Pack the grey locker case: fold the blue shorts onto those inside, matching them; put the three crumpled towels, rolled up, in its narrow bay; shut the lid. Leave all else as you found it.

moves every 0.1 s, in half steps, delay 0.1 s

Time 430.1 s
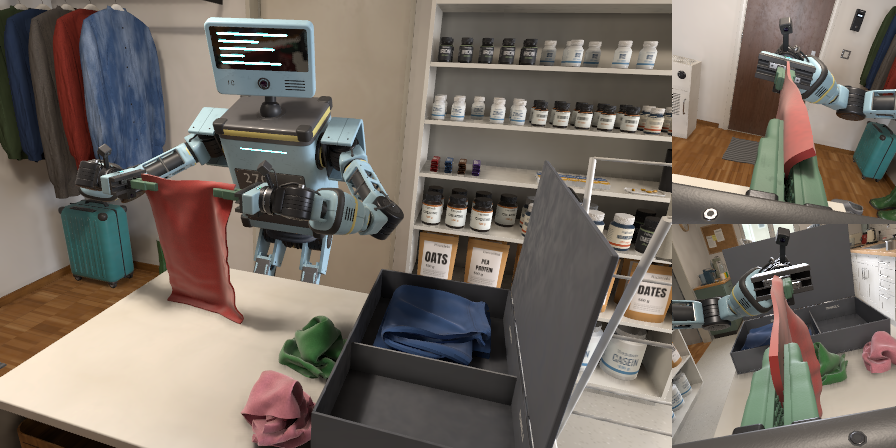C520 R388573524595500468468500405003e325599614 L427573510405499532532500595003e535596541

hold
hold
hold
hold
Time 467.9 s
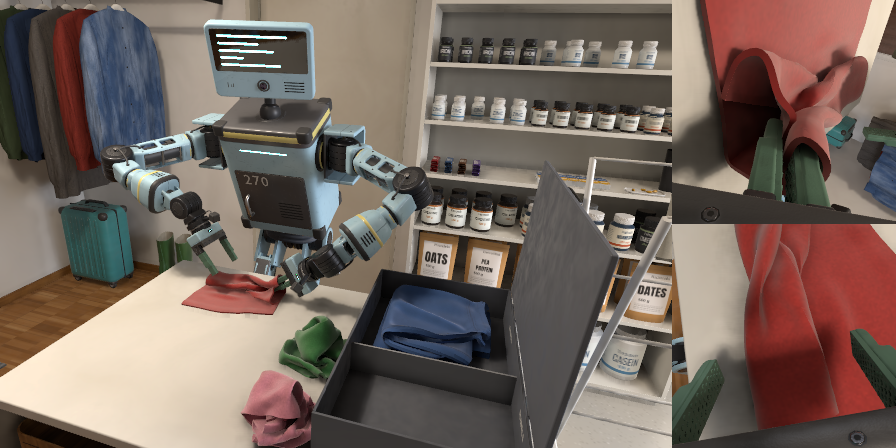C520 R421644552554582480466500406097e326577600 L458653539427558535449419529005e555575545

R500546500
R501544502
R501536502
R498522501
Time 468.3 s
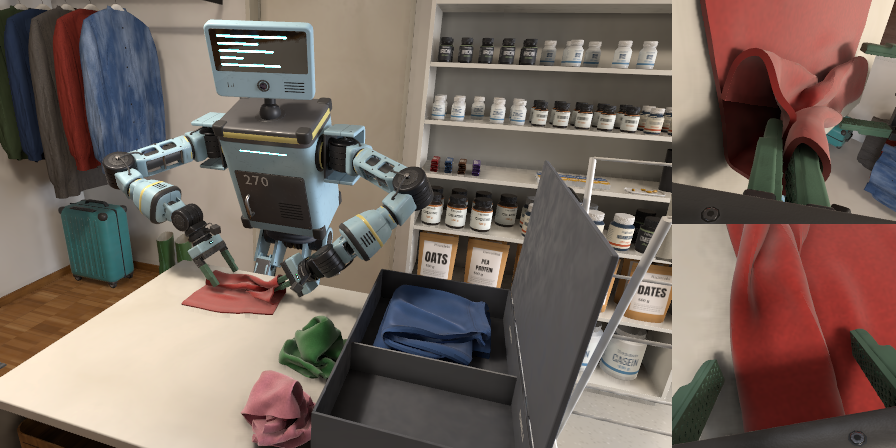C520 R421654552554582481466500406097e327583600 L458653538427558535449419529005e555575545

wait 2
R500500500
hold
R501502497501500502500
R501504497
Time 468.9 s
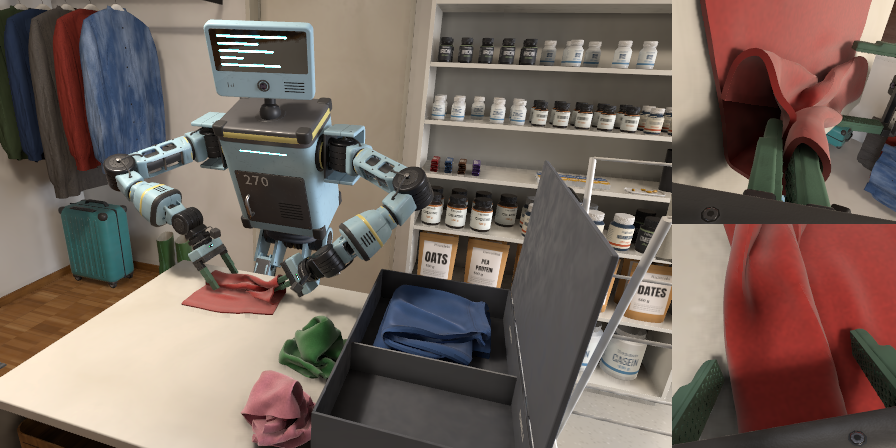C520 R421656552554582480466500406097e328585600 L458653538427558535449419529005e555575545

R500506500
R500506500
R500506500
R500506500
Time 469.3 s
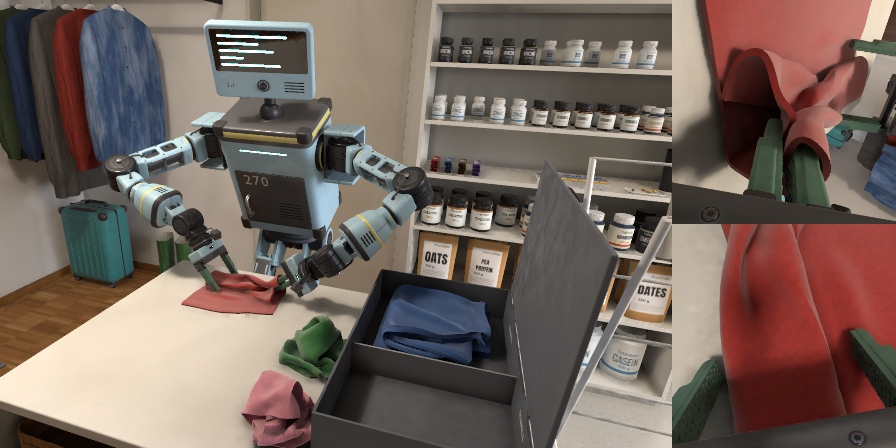C520 R421657552554582481466500406097e328585600 L458653539427558535449419529005e555575545

R500506500
R500506500
R500506500
R500506500
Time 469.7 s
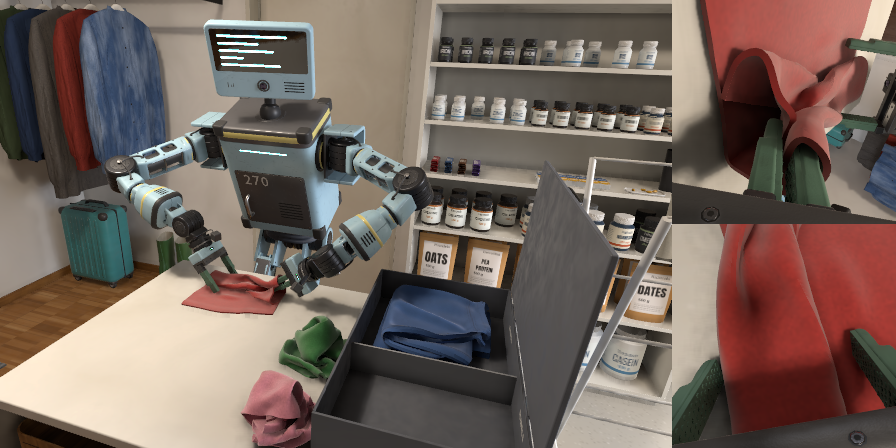C520 R421658552554582481466500406097e328586600 L458653539427558535449419529005e555575545

R500500500
hold
R500500500
hold
hold
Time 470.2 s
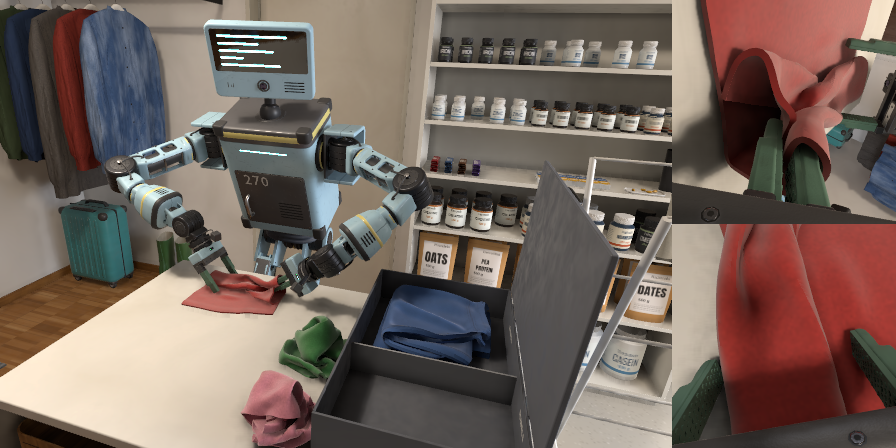C520 R421658552554582481466500406097e328586600 L458653539427558535449419529005e555575545

hold
R500498500
R501494502499500498493
R501494504
R502498506500500500490
R502500506
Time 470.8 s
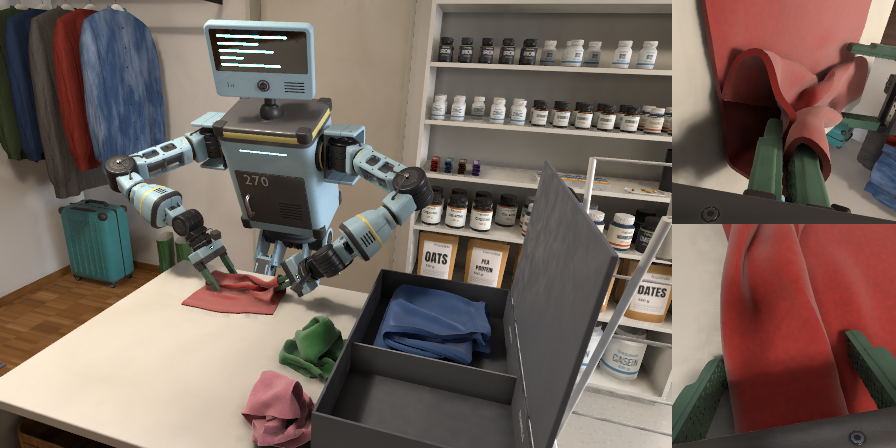C520 R421657552554582480466500406090e328586600 L458653538427558535449419529005e555575545

R502500508500500500493
R502500508
R502500508500500500493
R502500506
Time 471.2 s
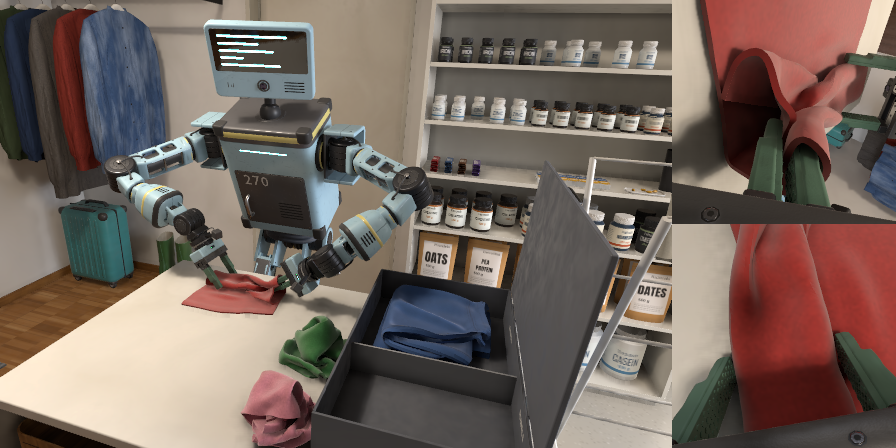C520 R421657554554582480466500406076e328586601 L458653538427558535449419529005e555575545

R502500506500500500493
R502500506
R502500508500500500492
R502500508
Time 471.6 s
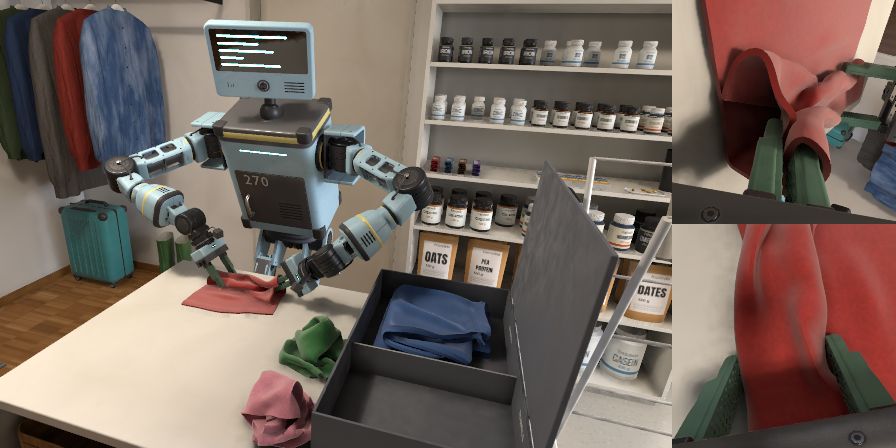C520 R422657555554582480466500406062e327587601 L458653538427558535449419529005e555575545

R504500507500500500493
R504500505
R502500506500500500493
R502500508
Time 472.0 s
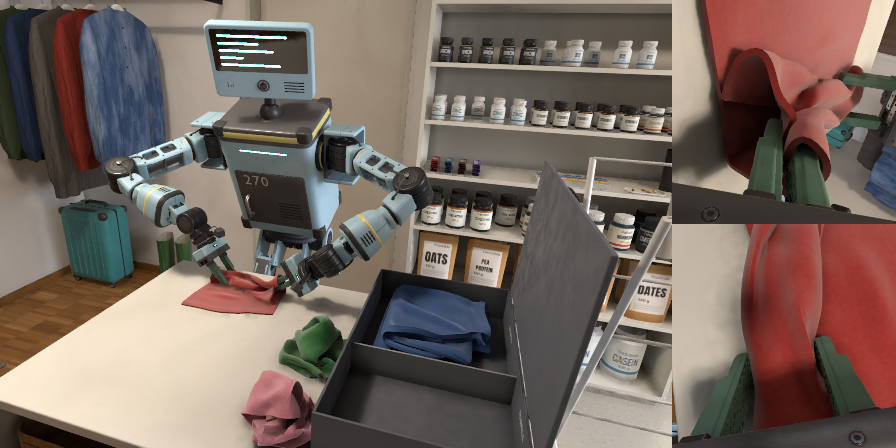C520 R423657556554582480466500406047e327587602 L458653538427558535449419529005e555575545

R502500508500500500493
R502500508
R502500506
R501500504
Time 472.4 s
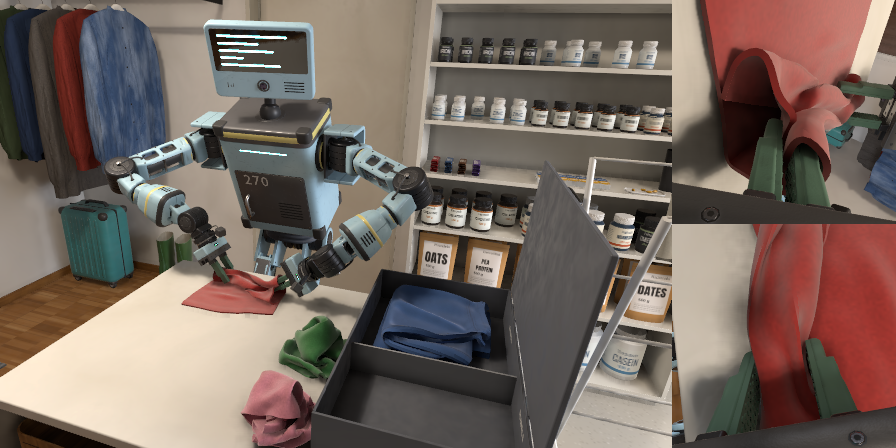C520 R423657558554582480466500406033e327588602 L458653538427558535449419529005e555575545

hold
hold
hold
R499500498502498499512
R498498494502498499525
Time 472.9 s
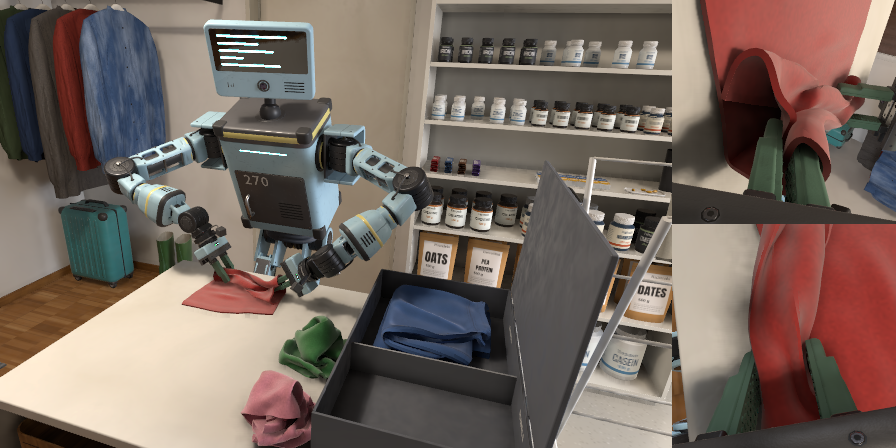C520 R423657558554582480466500406033e327588602 L458653538427558535449419529005e555575545

R498494492
R498490492500500500511
R498482494
R499474496
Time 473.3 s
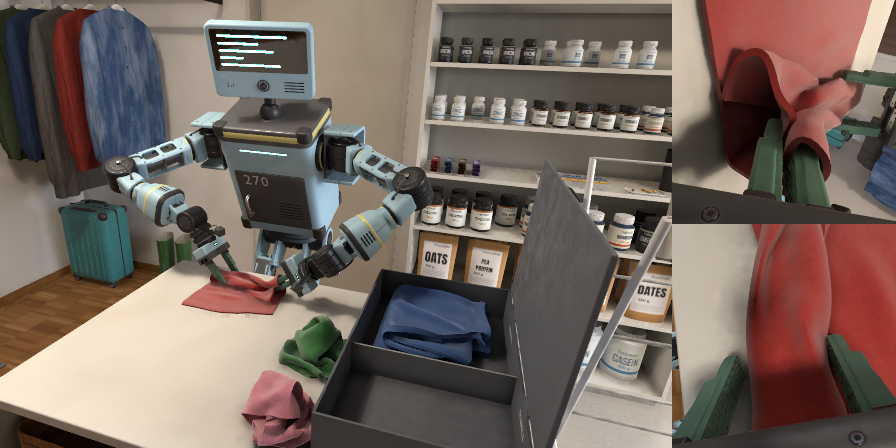C520 R423656557554582481467501406064e327586602 L458653538427558535449419529005e555575545

R500466500e497476497
R501462502500500500491e495472497
R502462508
R504466511
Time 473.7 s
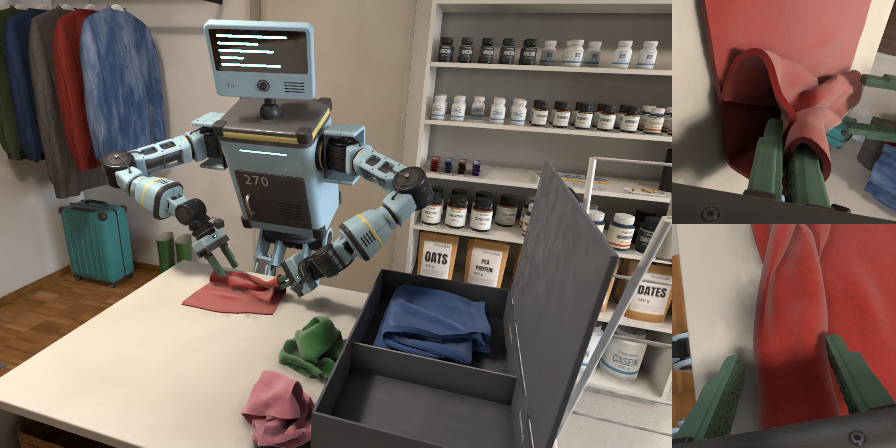C520 R423649557554582481467500406055e326582601 L458653538427558535449419529005e555575545

R502478508
hold
hold
hold
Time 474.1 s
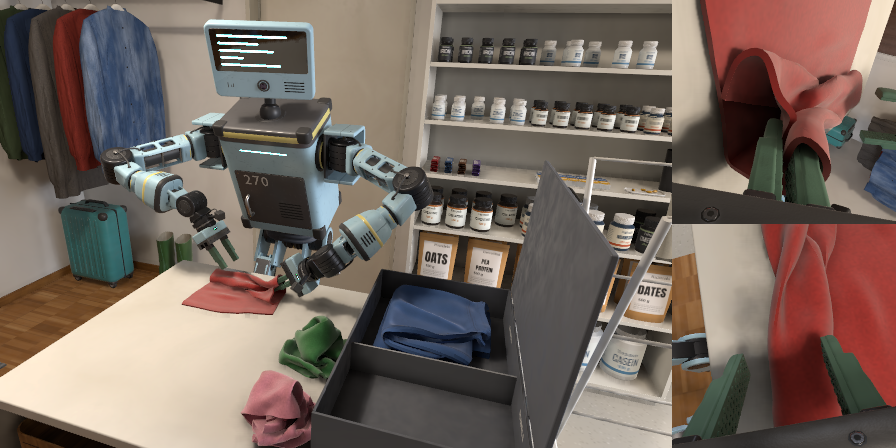C520 R423644558554582481467500406055e325580602 L458653539427558535449419529005e555575545

R505508509500500500487
R508516518498502501480
R509522520
R506526517500500500500
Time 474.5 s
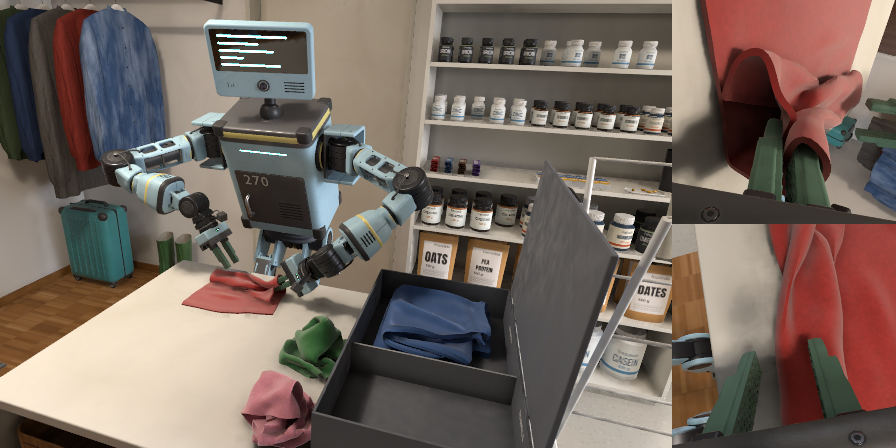C520 R424647561554582480466500406035e325581602 L458653538427558535449419529005e555575545

R504524511
R502520508
hold
hold
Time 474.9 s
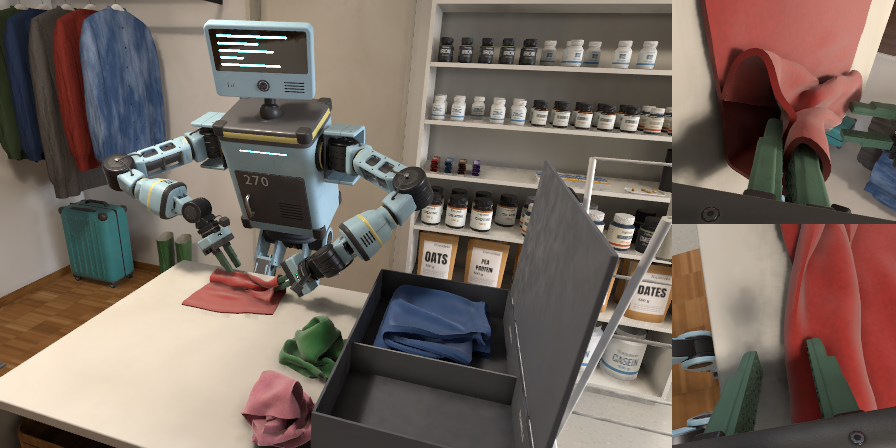C520 R425651563554582481466500406035e326585603 L458653538427558535449419529005e555575545

hold
R500502500
R497504499
R497506499
R500508500
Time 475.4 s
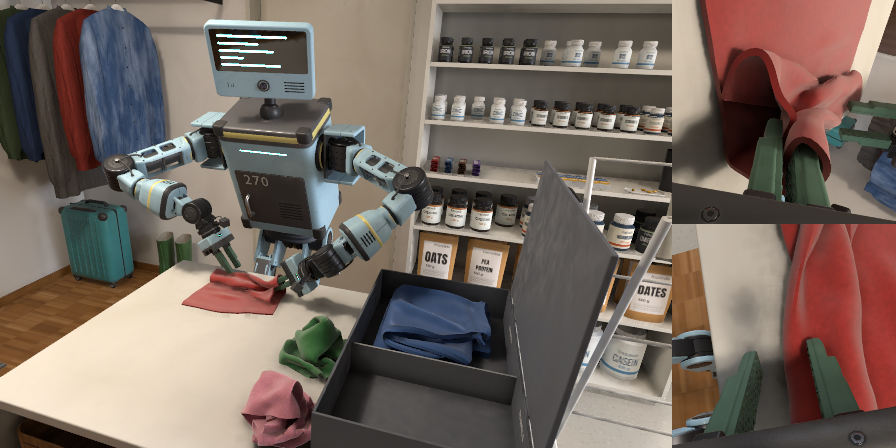C520 R425652563554582480466500406035e326586603 L458653538427558535449419529005e555575545

R500508500
R500506500501500502500
R500506500
R500508500
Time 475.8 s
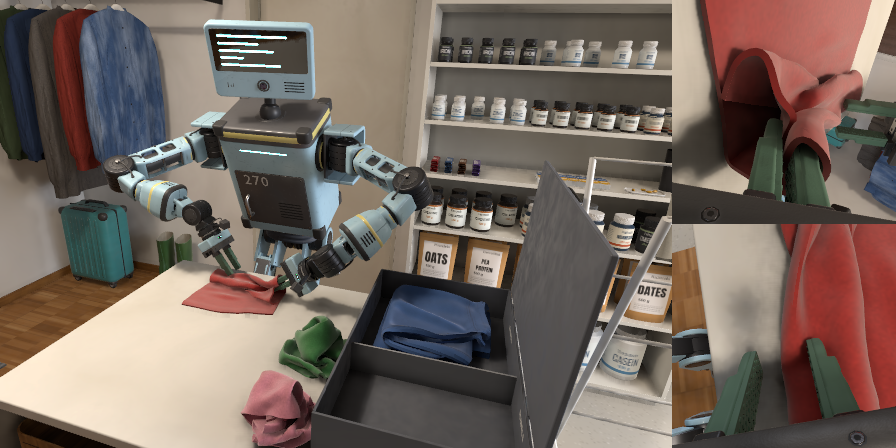C520 R425653563553582481466500406035e326586603 L458653539427558535449419529005e555575545

R500508500
R500506500
R500506500e501498497
R500508500e501498497
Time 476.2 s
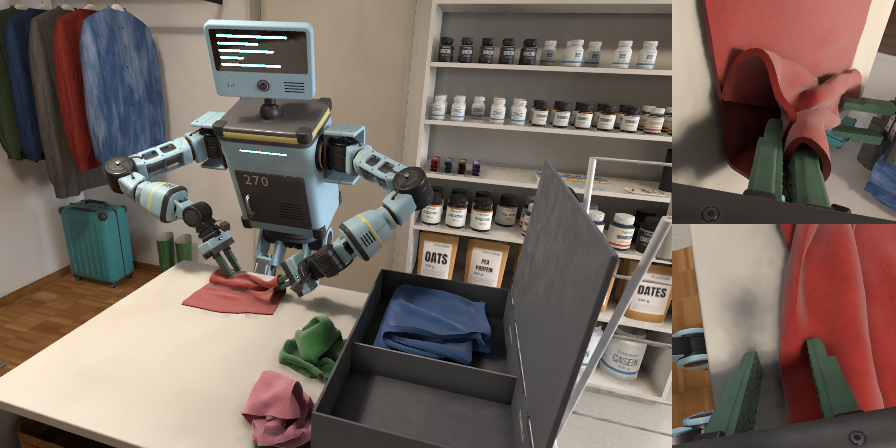C520 R425655563553582481466500406035e326587603 L458653539427558535449419529005e555575545

R500506500
R500506500
R500508500
R500500500
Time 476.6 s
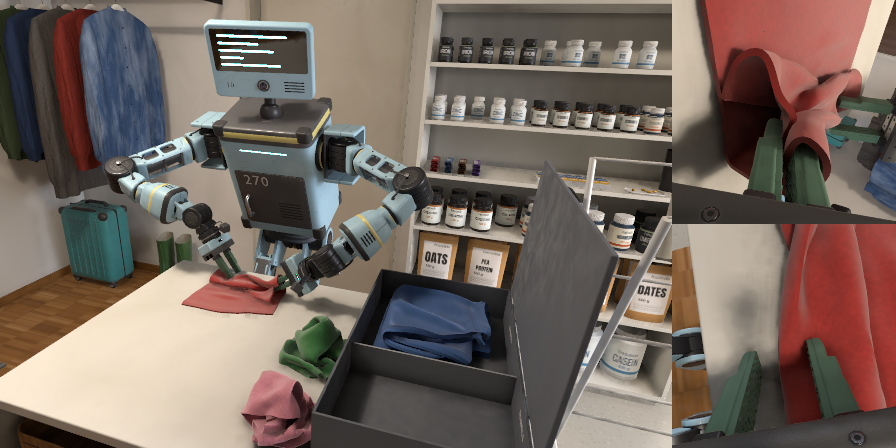C520 R425656563553582481466500406035e327587602 L458653539427558535449419529005e555575545

hold
hold
hold
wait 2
R498500492501500497500
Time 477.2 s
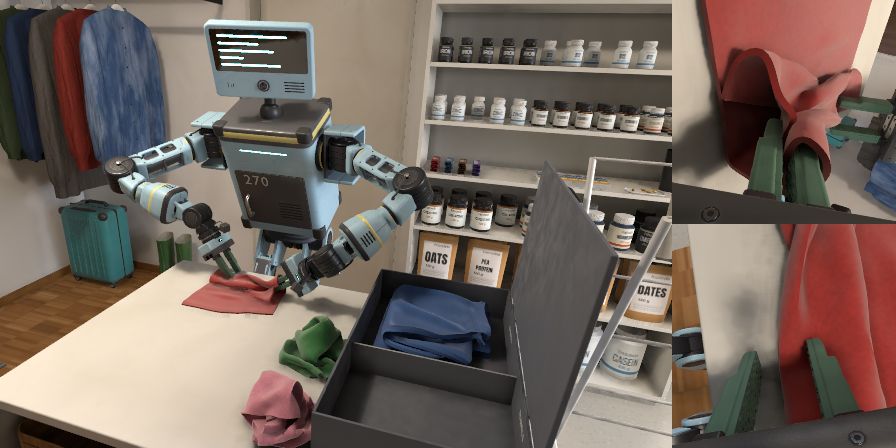C520 R425656563553582481466500406035e327587603 L458653539427558535449419529005e555575545

R494500483
R493500477
R493500477
R493500477
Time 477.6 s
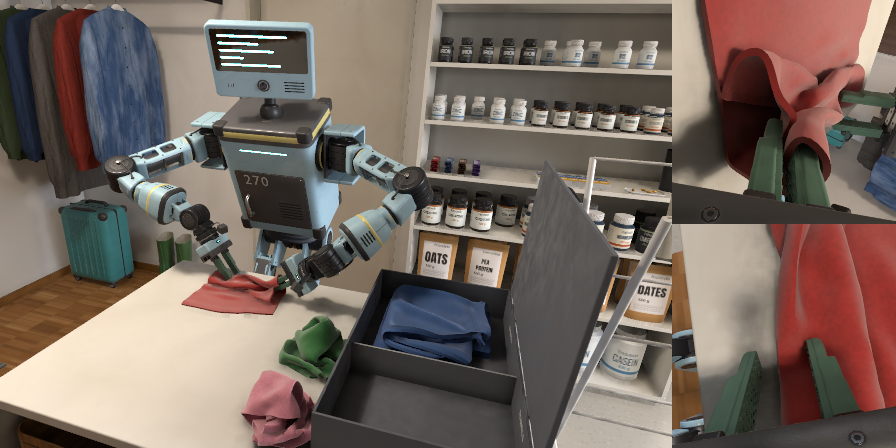C520 R424656560554582481466501406035e327586602 L458653539427558535449419529005e555575545

R493500479
R493502479
R493502477
R493502477
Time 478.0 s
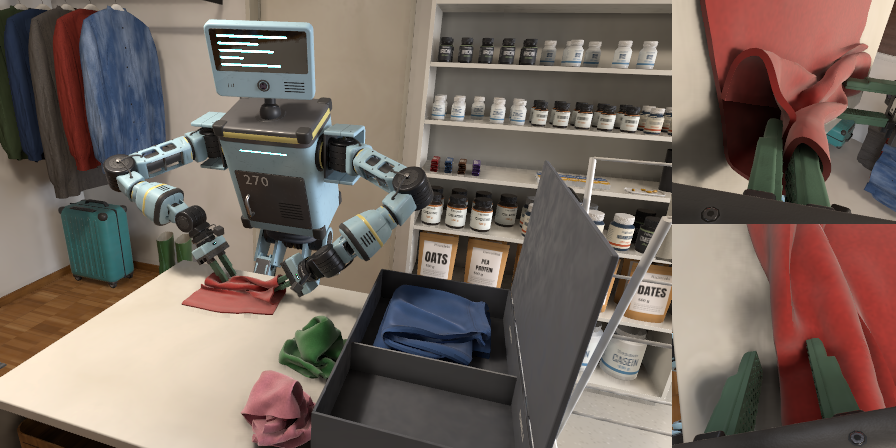C520 R422656556554582481466501406035e327585601 L458653539427558535449419529005e555575545

R491500478
R491500478
R493502477
R493502477e506492492
